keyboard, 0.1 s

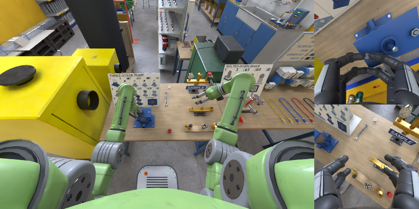R 281 521 427, -28 87 41, 82 0 57, 86, tips 19 -51 147, 18 51 147, -18 51 147, -18 -50 147. L -166 669 378, 0 100 0, 87 0 -50, 8, tips 19 12 130, 18 -12 131, -18 -4 130, -18 6 129. Base. Head 0 55. Camera 810, 0 82 57, 100 0 0

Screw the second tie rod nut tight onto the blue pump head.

L> a2 w1 e8 x8
